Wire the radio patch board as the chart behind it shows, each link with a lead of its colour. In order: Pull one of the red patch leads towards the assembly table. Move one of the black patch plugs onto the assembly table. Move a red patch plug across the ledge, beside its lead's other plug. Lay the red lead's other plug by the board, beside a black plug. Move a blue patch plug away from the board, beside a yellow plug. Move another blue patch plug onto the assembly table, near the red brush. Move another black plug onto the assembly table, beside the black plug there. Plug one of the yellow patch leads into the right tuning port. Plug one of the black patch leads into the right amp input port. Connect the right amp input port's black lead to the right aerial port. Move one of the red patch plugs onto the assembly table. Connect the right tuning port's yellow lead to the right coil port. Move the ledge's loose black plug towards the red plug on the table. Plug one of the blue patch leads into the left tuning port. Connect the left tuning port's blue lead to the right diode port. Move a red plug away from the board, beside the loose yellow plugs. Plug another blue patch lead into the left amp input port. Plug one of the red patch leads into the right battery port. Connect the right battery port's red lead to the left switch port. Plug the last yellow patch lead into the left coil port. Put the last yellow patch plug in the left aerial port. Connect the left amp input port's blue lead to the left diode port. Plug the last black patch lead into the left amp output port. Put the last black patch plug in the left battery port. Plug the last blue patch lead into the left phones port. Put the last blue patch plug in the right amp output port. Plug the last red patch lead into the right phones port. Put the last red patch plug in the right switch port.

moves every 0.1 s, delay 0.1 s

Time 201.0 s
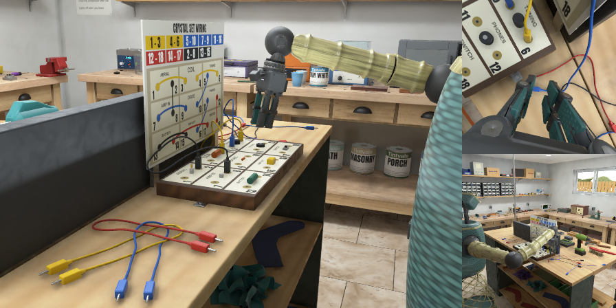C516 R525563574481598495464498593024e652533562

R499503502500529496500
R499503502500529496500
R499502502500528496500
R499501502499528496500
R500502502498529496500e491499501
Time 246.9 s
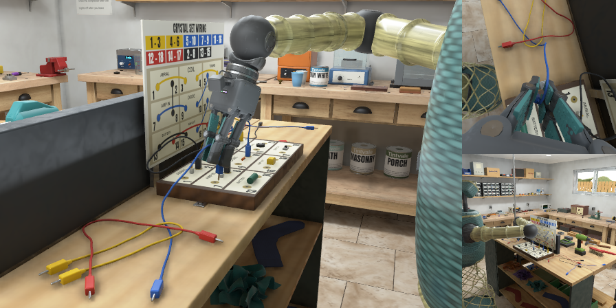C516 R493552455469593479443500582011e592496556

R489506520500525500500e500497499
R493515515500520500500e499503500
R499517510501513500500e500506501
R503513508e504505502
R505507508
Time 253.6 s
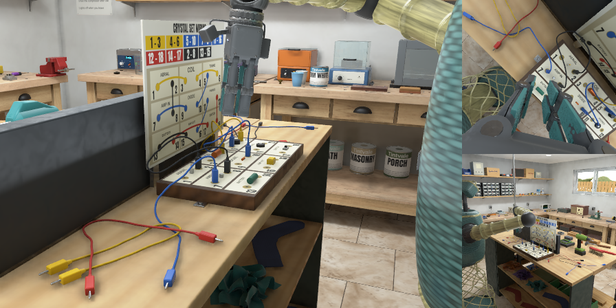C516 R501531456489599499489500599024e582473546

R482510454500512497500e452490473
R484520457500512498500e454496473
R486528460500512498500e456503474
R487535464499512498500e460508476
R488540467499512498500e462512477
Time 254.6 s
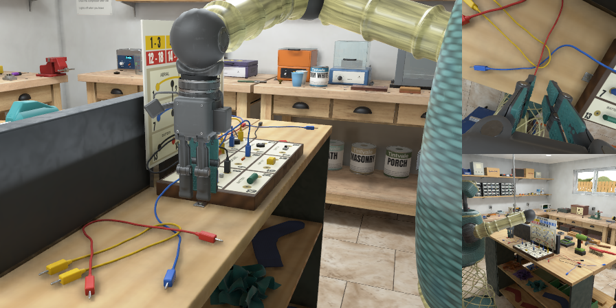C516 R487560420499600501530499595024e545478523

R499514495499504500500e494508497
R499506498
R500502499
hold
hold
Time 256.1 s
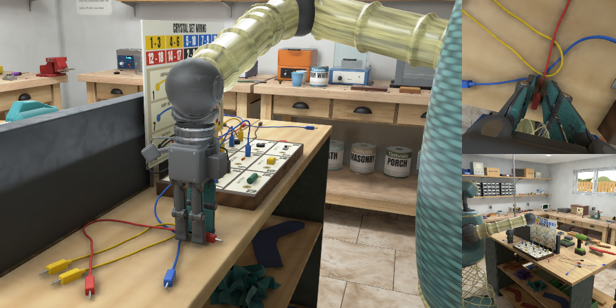C516 R487576417500600500537500593024e540487521

hold
R500502500500500499485
hold
hold
hold
hold
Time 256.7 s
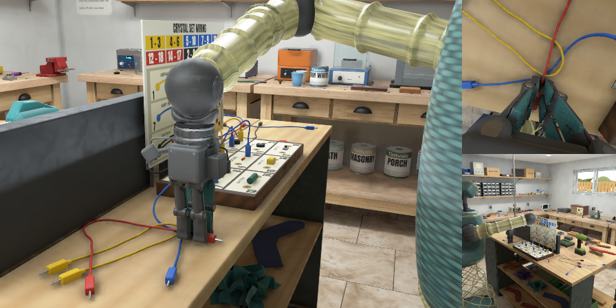C516 R486576417500600500537500593011e540487521

R501502500501500500497
hold
hold
R500498501500500499494
R501492501500498500494
R501483504501494502494e507490504
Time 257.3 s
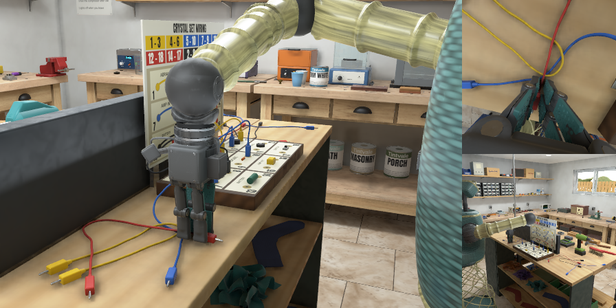C516 R486575417500600500537500593011e540486521

R502476507502489505500e511486506
R503473511502482508500e518483512
R504474514502476511500e525485518
R505477517501474512500e531491524
R505481520500473513500e536498528
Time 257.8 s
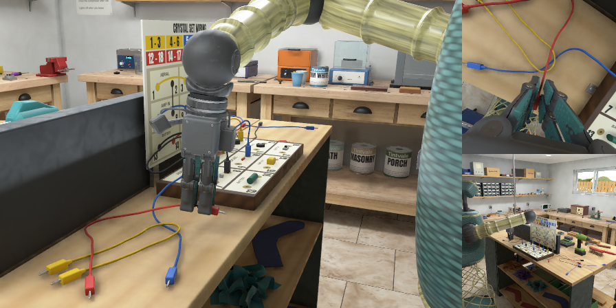C516 R488564422488599501512500599011e547480526

R505488523499473513500e541506533
R506495525498473512500e546515536
R507500527496472512500e552525538
R507504526495473511506e554529537
R507510522494475510500e549532530
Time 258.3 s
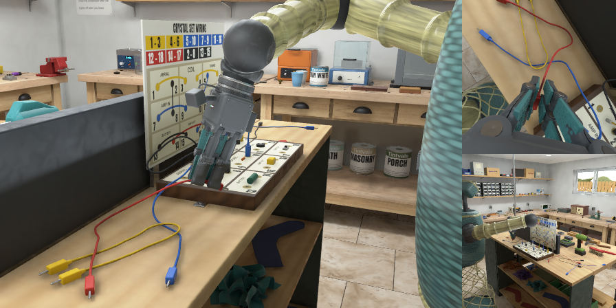C516 R491559436467593484457500590011e575488547

R506517517494477509500e543535525
R506519512495482507500
R506517509497489504500
R506509506
R506501505501499499500
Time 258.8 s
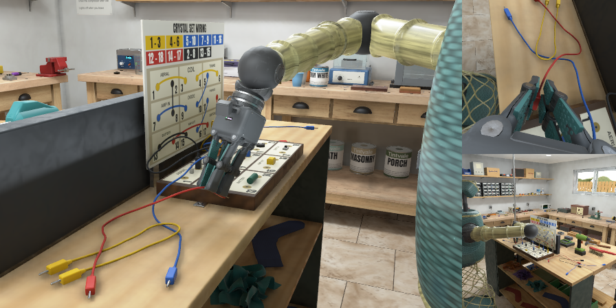C516 R494566443464587466431500573011e590500555

R507496506503500497500
R507493507504500496500
R509492509505500495500
R509493509505500495500e502488499
R508495508505500495500e502491500
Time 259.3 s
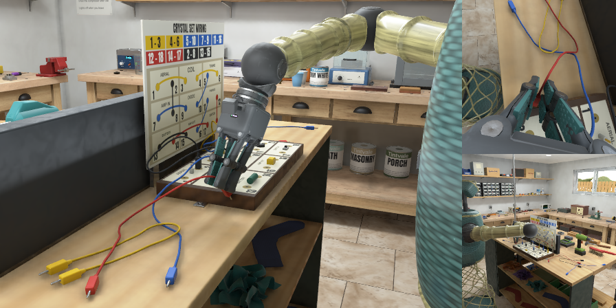C516 R498564447468590469431500572012e593495556

R507496507504500495500
R505495505503500496500
R503492503503500498490
R502484503
R502476505e507488500
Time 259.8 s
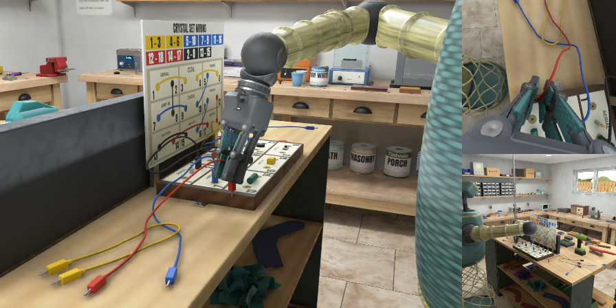C516 R500562449473593473430500572012e593492555

R507471513e520489504
R512473522e532492507
R519481533e545499510
R523491540e552507511
R523503539e549512509
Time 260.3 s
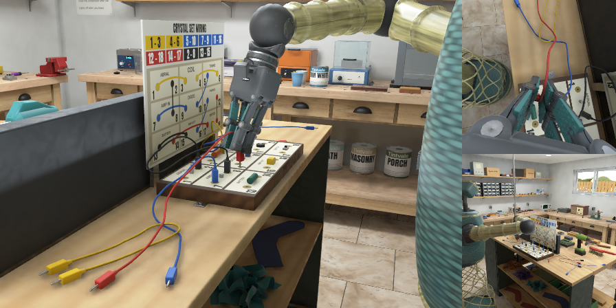C516 R505549459473593475431500572011e607487558

R519512534e541514507
R513518524e527514504
R507520513
R503516505
R501510501
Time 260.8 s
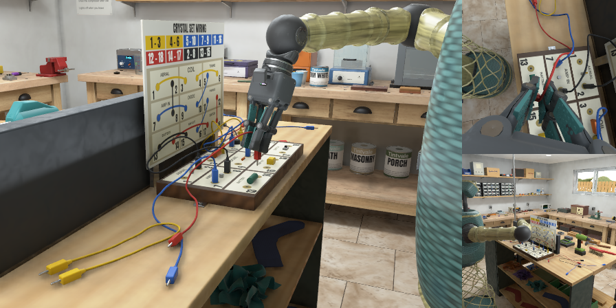C516 R514556475473593474430500572011e626495562

hold
hold
hold
R499500500
hold
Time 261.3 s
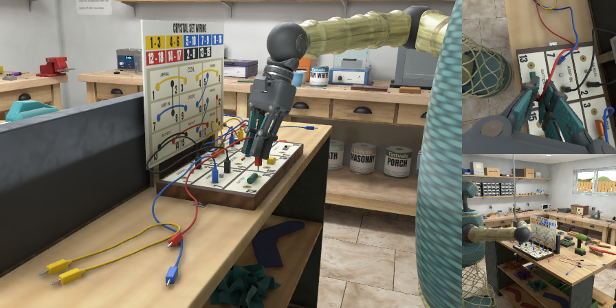C516 R514558475473593474430500572011e626495562

R499500500
hold
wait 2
R500502499502500500500
R500505498503500500500
R500505498
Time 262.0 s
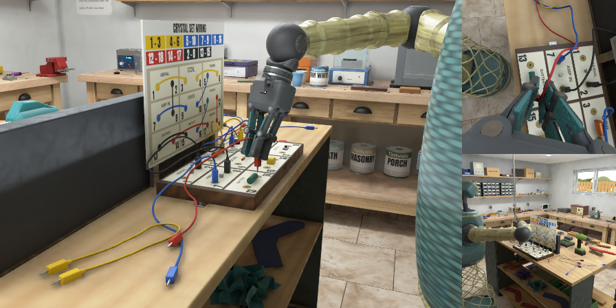C516 R514559475473593476430498572011e624495562

R500504499501500500500
R500505500
R500505499
R500503499
hold
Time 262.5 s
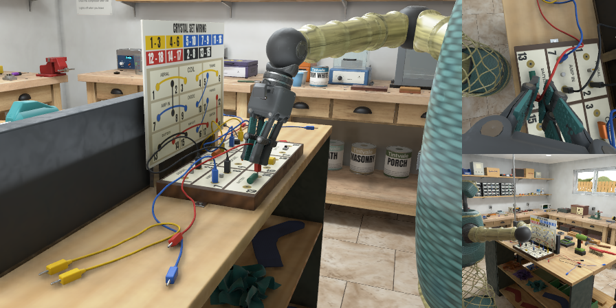C516 R514561475473594477430497572011e624495562

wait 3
R499504499
R499507499
R499509499
R499509499e499508501
R499511499
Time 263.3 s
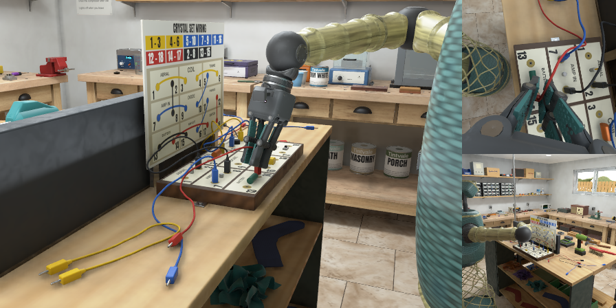C516 R514563475473594478430498572011e623496562

R498513498
R498511498
hold
R499506499
R500501500
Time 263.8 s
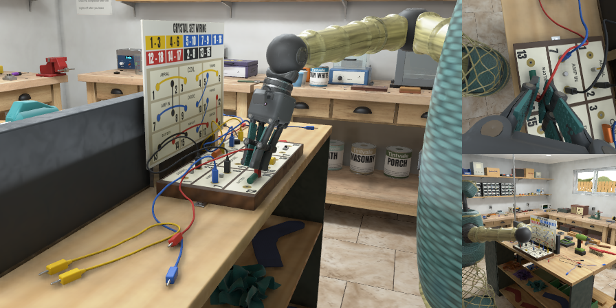C516 R514564475473594478431497572011e623497562

R500499500
hold
R499498499
hold
hold
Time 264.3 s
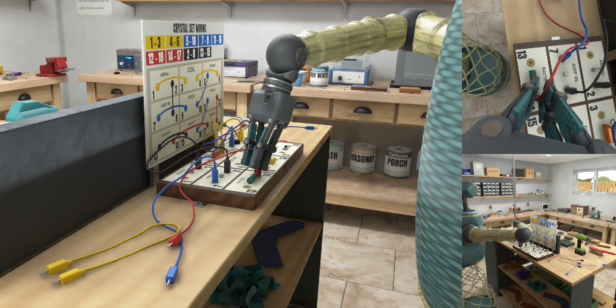C516 R514564475474594477430498572011e623497562

R500498499500500501513
hold
hold
hold
R500498501
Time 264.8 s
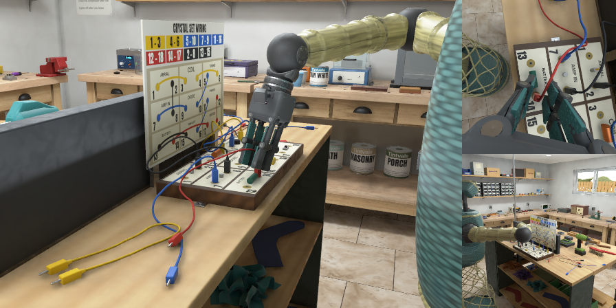C516 R514564475473594477430497572024e624496562

R501494501499500499500
R504487503500499498500
R508480508501499497500e509493499
R514475513502500496500e516491499
R520473518505500493500e516485498
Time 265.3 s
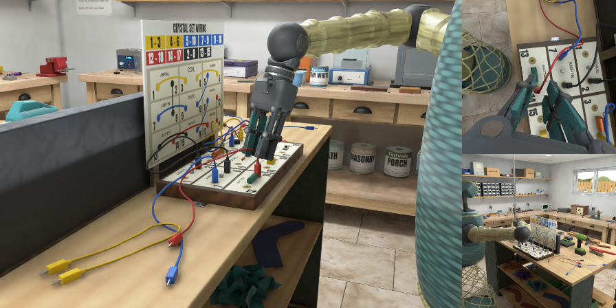C516 R517557477476594478430499571024e626494562

R520469519507500492500e512481497
R516466516507500492500
R510469510507500492500
R505476505505500494500
R502485502503500496500
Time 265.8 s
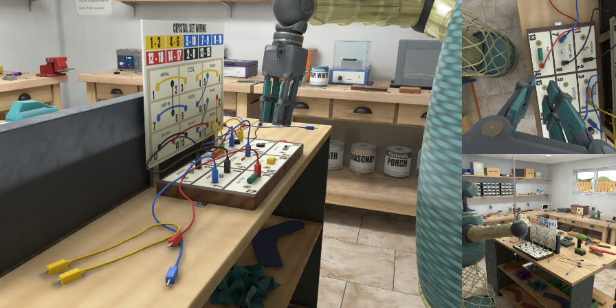C516 R525540485489599489430500571024e631483560

hold
hold
hold
hold
hold
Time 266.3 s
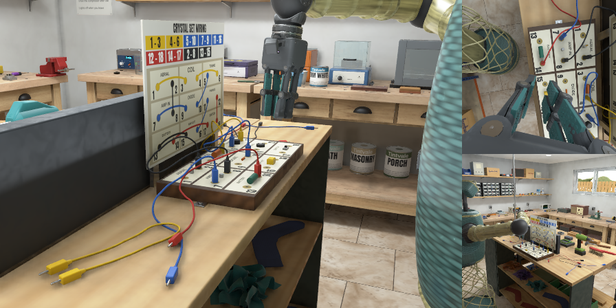C516 R526538486490599490430500571024e631481559

hold
R500500499
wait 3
R499496497500503500500
R497492494501507500500
R493487489501513500500e488490497
R489484484501519499500e480484495
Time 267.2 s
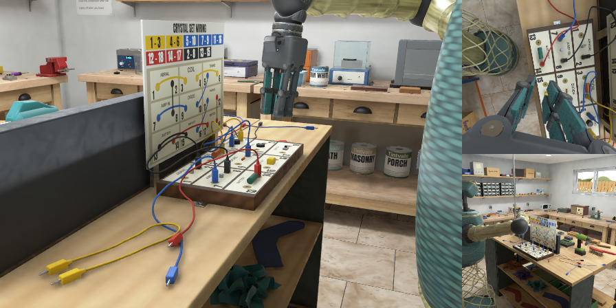C516 R525536484490599492435500576024e628479558

R484484479501524499500e471477491
R480487473501528499500e463473488
R479493468500529498500e459473486
R478499466500529498500e456473483
R477501466500529499500e455474480
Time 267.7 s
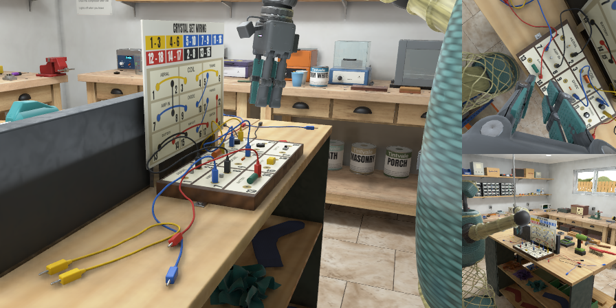C516 R517530472490599497473500596024e613468553

R476501466500530499500e454476478
R477501466500530499500e455476476
R477502466500530499500e457478474
R477502466499530499500e459479472
R477503465499530499500e460480470
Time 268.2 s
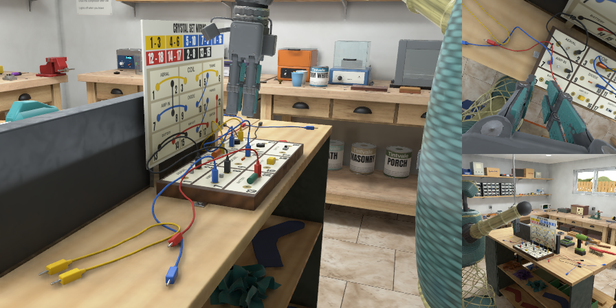C516 R505531454492600503527499596024e589454541

R478507467499530499500e462483470
R480512469499529499500e464488472
R482518473499529500500e467492473
R483523475499530500500e468495474
R484527476498530500500e469498475
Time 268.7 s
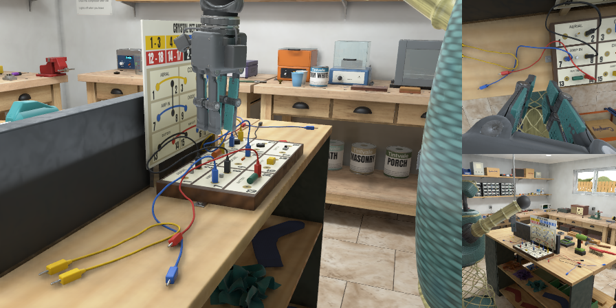C516 R494536437497600505574499567024e568446524

R484530476498529500500e470500476
R485531477498529500500e471502476
R486530478498530500500e472503476
R487530480499530500500e474503477
R488530482499529501500e477504478
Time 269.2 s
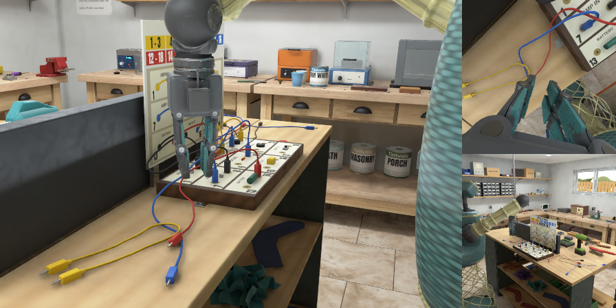C516 R485552424500600503598499518024e552446510

R491528486498526501500
R494523490498521501500
R496515493499515501500
R498510496500510500500e494502494
R499504498500505500500
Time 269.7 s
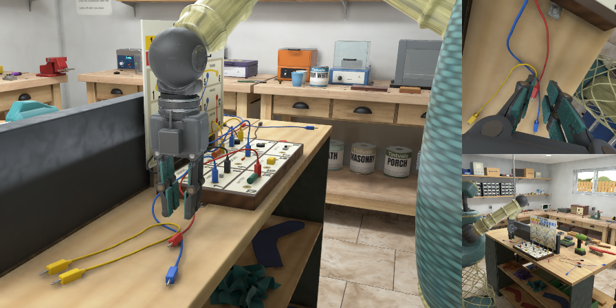C516 R481566417500600501597500475024e543447500

hold
hold
hold
R500504500
R500510500500501500500
